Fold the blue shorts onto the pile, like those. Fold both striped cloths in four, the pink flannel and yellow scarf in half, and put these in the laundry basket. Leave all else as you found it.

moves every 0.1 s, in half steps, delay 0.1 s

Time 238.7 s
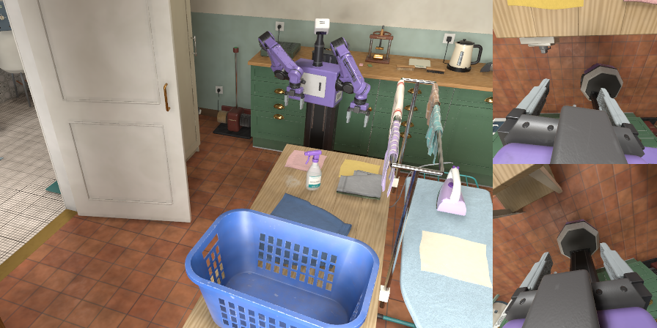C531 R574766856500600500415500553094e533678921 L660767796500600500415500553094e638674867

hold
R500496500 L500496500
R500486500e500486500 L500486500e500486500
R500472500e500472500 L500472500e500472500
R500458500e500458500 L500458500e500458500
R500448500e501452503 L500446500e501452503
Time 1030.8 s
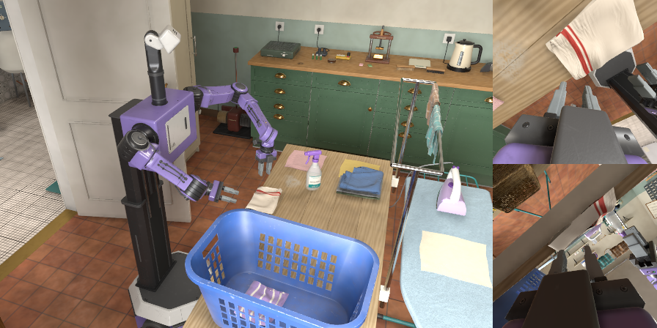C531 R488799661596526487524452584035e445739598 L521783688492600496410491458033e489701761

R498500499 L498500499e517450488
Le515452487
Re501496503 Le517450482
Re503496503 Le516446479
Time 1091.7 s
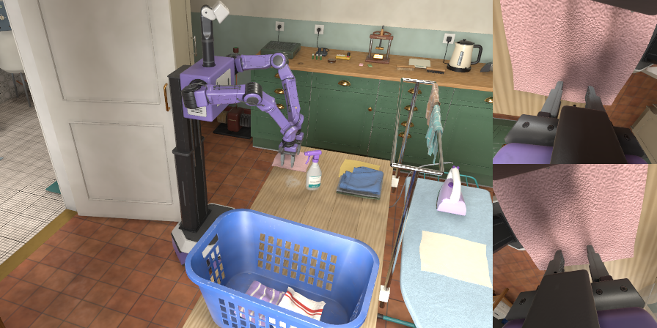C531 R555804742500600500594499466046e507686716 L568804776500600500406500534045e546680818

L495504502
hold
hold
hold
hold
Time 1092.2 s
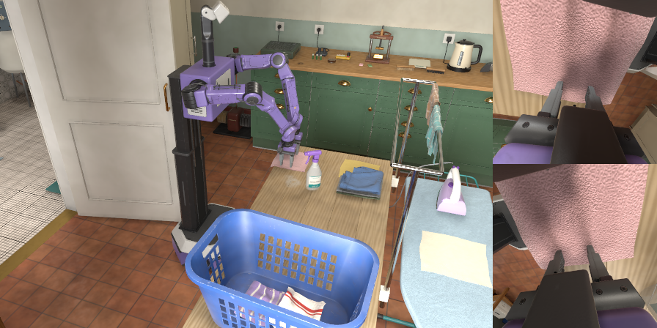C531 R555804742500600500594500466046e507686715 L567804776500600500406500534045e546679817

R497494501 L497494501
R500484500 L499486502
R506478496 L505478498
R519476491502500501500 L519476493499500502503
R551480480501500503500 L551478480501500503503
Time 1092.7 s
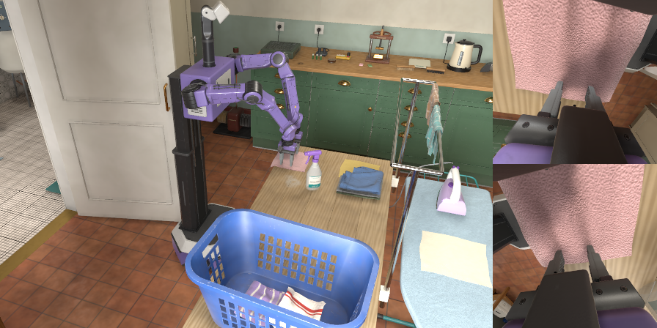C531 R555802742500600500594500466046e507684714 L567802776500600500406500534047e546677819

R580486469503500503500 L582486470503500503500
R589496464502500505500 L592496468503500503500
R579506466502500505503 L581506473500500504500
R561512473 L561512477501500503500
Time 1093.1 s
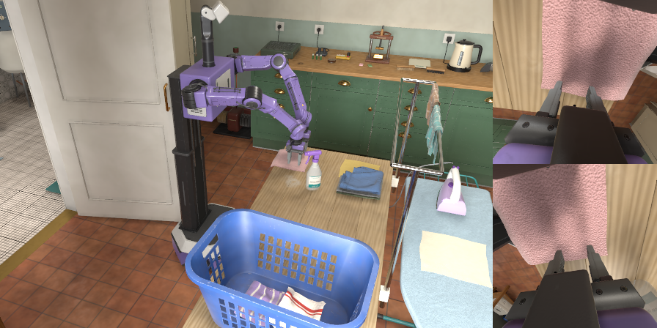C531 R569799737497600501594503466046e507696714 L581799771497600501406497534048e547687818

R544514481 L545514483
R524510491 L525510489500500500500
R511506496 L511504494
hold
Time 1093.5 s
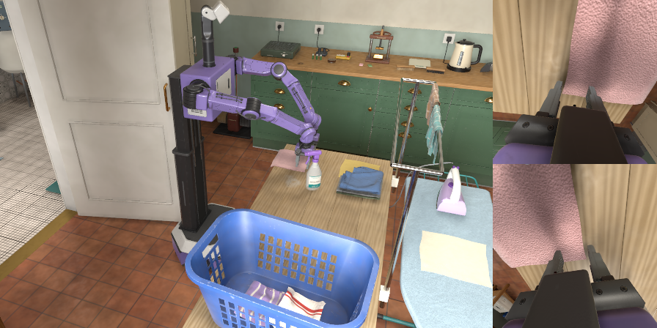C531 R576801733496600501594505466049e506708719 L589802768496600502406495534048e546694815

L500500500
hold
hold
hold
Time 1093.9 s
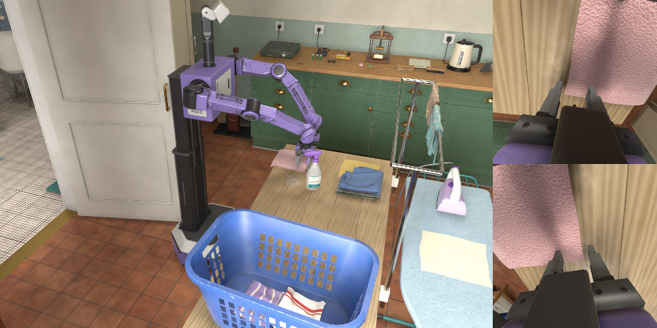C531 R577802733496600501594504466049e506708719 L589802768496600501406496534048e546694815

hold
R500508500500500500497 L500508500500500500497
R498516499 L500516500
R497520501 L500520500
R499514502500500500495 L500516500500500500495
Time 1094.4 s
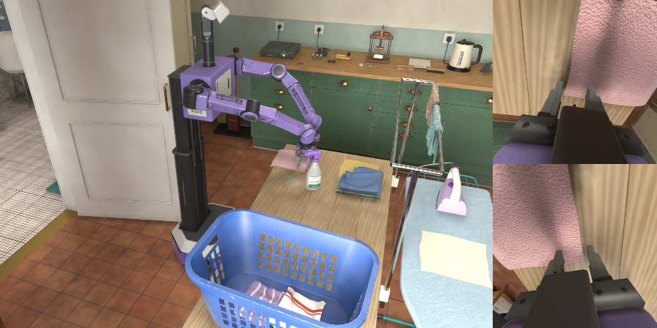C531 R576803733496600501594504466046e505711720 L589803768496600502406495534045e546696815

R497508503 L497508501
R495504502500500500494 L493504501500500500492
R493504501 L492504503
R495504502500500500491 L492504503500500500495
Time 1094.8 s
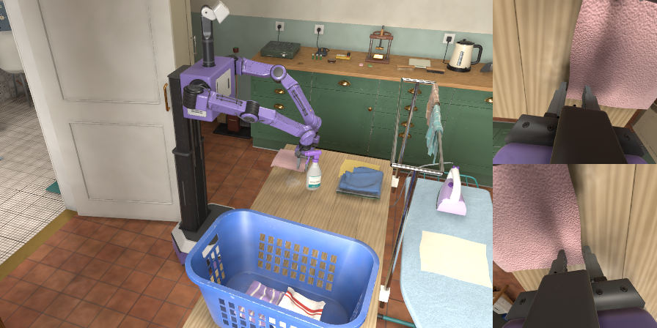C531 R576804734496600501594504466034e505711720 L588804768496600501406496534033e546696815

R494502504 L492504503
R492504503500500500495 L492504503500500500493
R490502502 L491504505
R491502500500500500492 L491504505500500500493
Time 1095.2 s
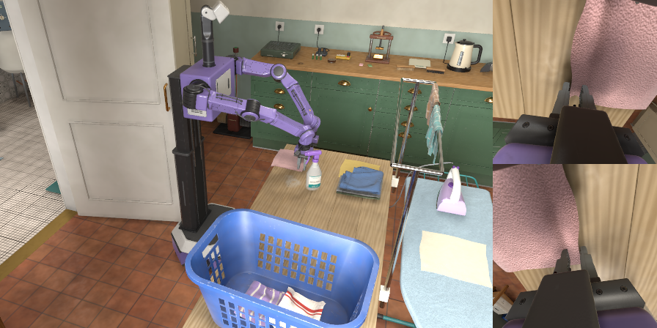C531 R575804734496600501594504466022e506708718 L587804769496600501406496534022e546695815

R492504503 L491504505
R492504503500500500494 L492504503500500500494
R492504503 L491504505
R490504502499500502495 L491504505502502501497
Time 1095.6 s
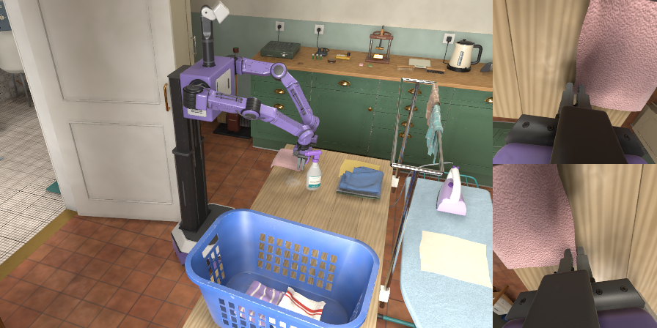C531 R573804735497600501594504466011e506705717 L586804769496600501406496534010e547694816

R492504503 L492504503
R492504503 L495504502500500500503
L495504502500500500500
Le502504510
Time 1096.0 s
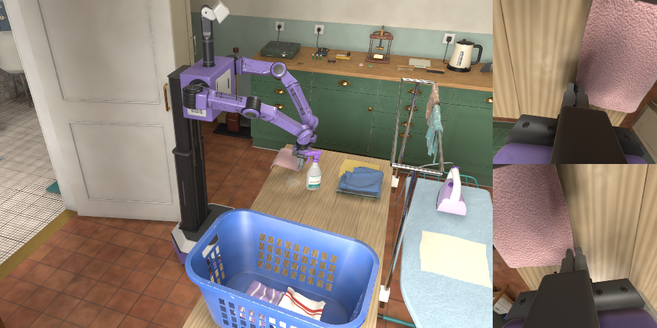C531 R572804735496600501594504466006e506704716 L585804770496600501406496534007e547693816

hold
R498504499500500500490 L499504502502500501495
L499504502
R498504499 L500504500500500500500
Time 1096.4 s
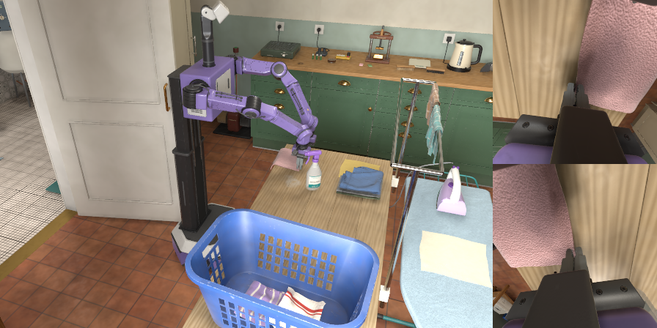C531 R572804735496600501594504466003e506703716 L584804770496600502406496534003e547693817

hold
hold
hold
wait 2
R517506492496500489500 L507504499497500488500
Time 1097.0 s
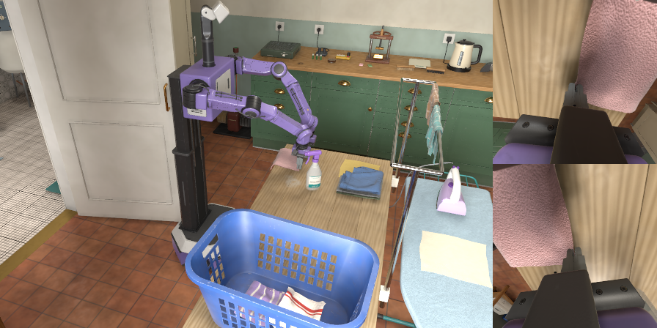C531 R572804735497600501594504466003e506703716 L584804770496600501406496534003e547693817

R535504485492500479500 L515502496493500477500
R546500482489500471500 L518500495489500471500
R541496483489500471500 L515494496490500473500
R519484491491500481500 L502480501493500481500
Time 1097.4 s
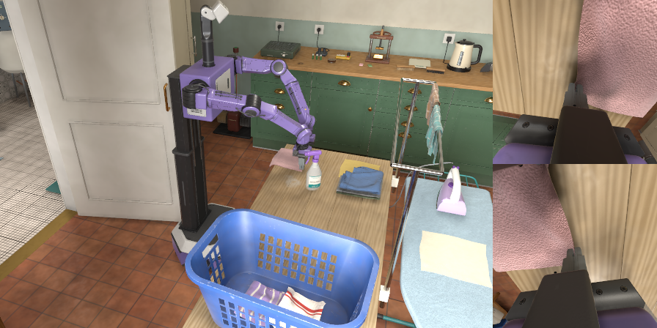C531 R577804733509600497594491466003e507700717 L586804769509599496406510534003e546687816

R498470499494500489500 L489468504496500489500
R489472499 L488472508
hold
hold
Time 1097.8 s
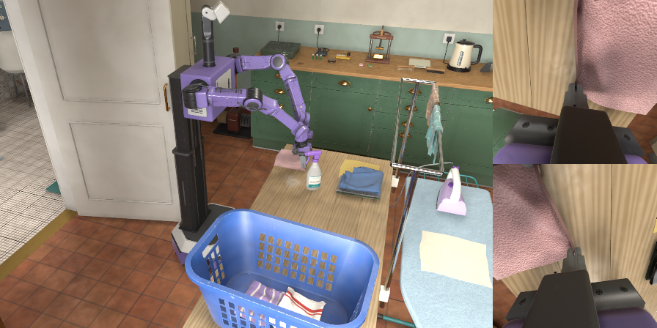C531 R578799733516598494593483467002e507691716 L585799770516599494407517533003e545679815

hold
hold
R499500497
L499500502
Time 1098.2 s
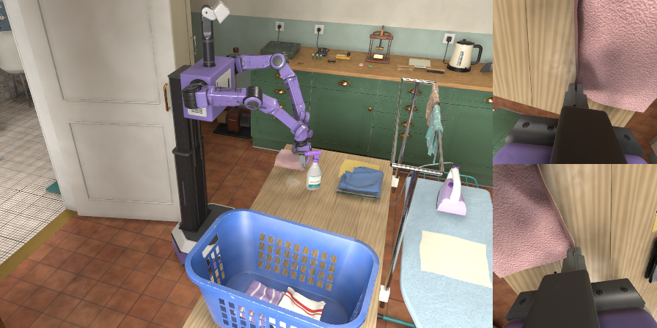C531 R578799733516599495593483467002e507691716 L585799770516599494407517533003e545679816

Le494494484
Le485486465
Le479482451
Le476484447
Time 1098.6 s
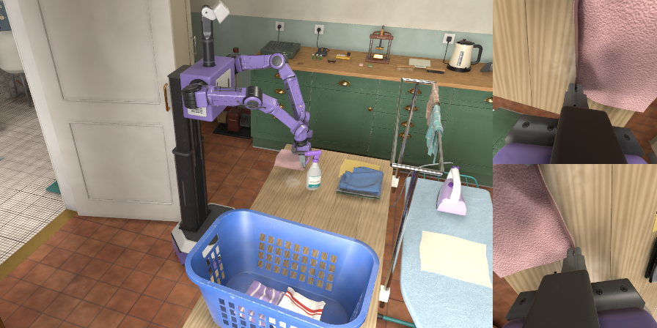C531 R578799733516599494593483467002e507691716 L585799770516599494407517533003e544678813

Le475488449
Le475490453
Le476494456
Le477496459
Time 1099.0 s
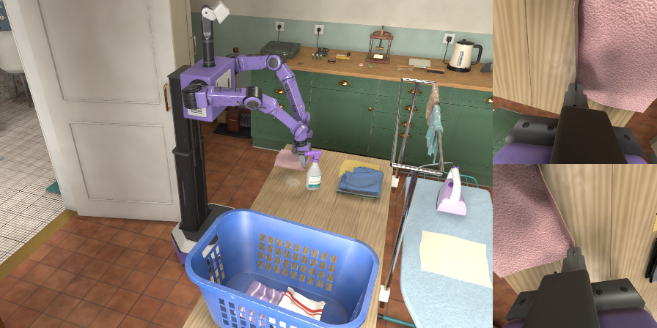C531 R578799733516599495593483467002e507691716 L585799770516599494407517533003e540676804

Le476498460
Le476502460
Le475500464
Le477504465
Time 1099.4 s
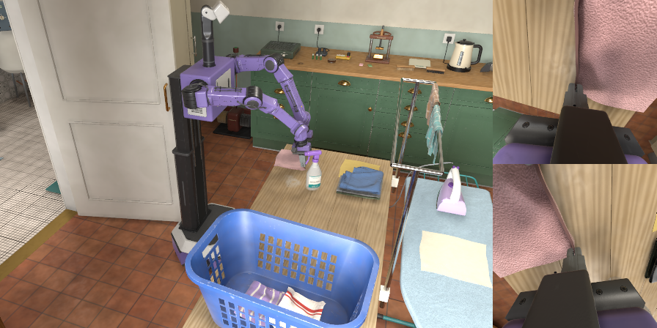C531 R578799733516599495593483467002e507691716 L585799770516599494407517533003e535675795

Le473504463
Le473508463
Re500506485
Re497516468 Le493504490
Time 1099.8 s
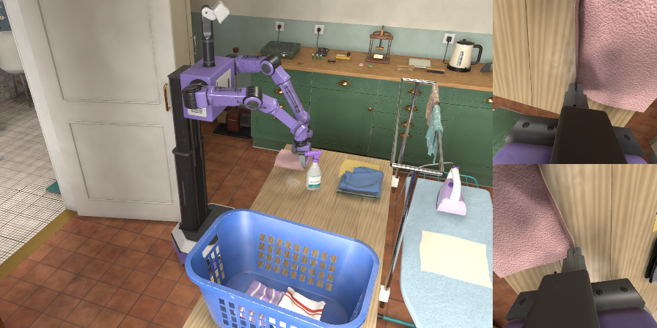C531 R578799733516599495593483467002e507692716 L585799770516599494407517533003e531677789

Re496526456
Re493526457
Re493530462
Re492530465
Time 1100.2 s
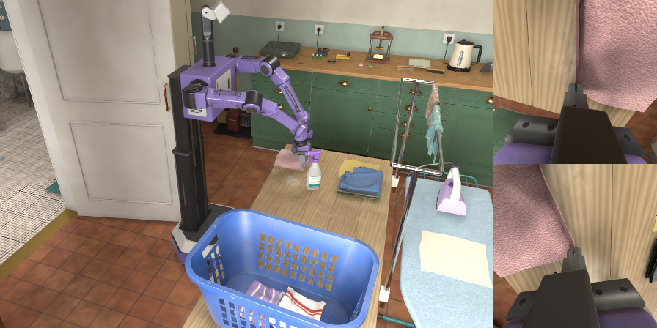C531 R578799733516599495593483467002e506696708 L585799770516599494407517533003e531677789

R496490500498502495500e494510466 L494494504500500496500
R488478503495502491500 L486484507498500490500
R480468506495500487500 L481478509497500488500
R474464508493500486500 L476474509495502487500
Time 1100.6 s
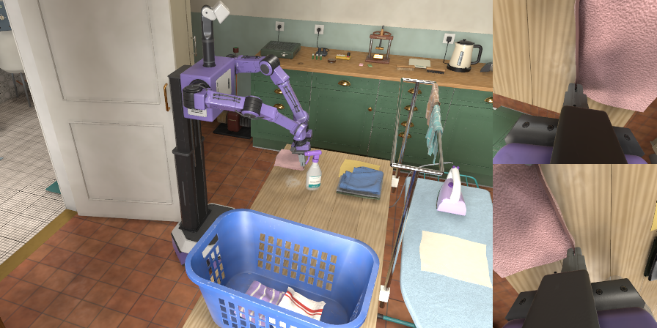C531 R576797734520598493592479466002e506694703 L584798770520598493408521533003e530672789

R472466509494500484500 L474474508494502484500
R469466510492500483500 L473474510493500481500
R467466509491500481500 L471474511494500480500
R464468512490500478500e494438517 L471474511493500477500
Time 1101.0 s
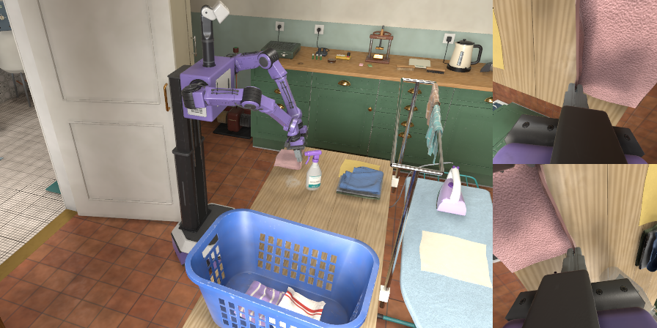C531 R571791736530595489589468468002e505681704 L579793772530595489411532532003e529664792

R459472512489500475500e493444521 L468476512492500474500
R457476513490500473500 L466480513490500473500
R457480513488500473500 L466486513488500473500
R458486516489502471500 L466492513489500471500
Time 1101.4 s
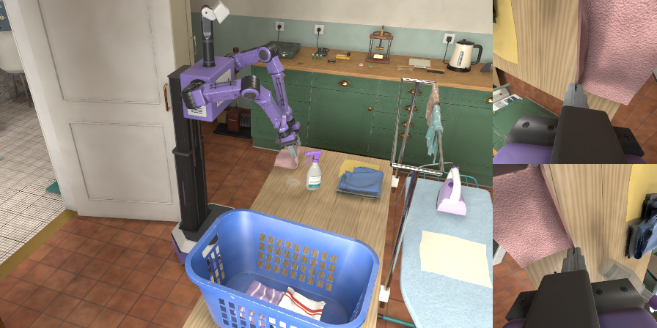C531 R565786738543589485584454470002e504673707 L574789774543589485416545531003e529660796

R458496516489502471500 L466500513489500471500e512516503
R456506515489502471500e508516521 L466506513489500471500e517530501
R458512514491500472500e512538508 L467510514489500471500e523542502
R460516515491500472500e514552498 L468514512491500472500e521550497
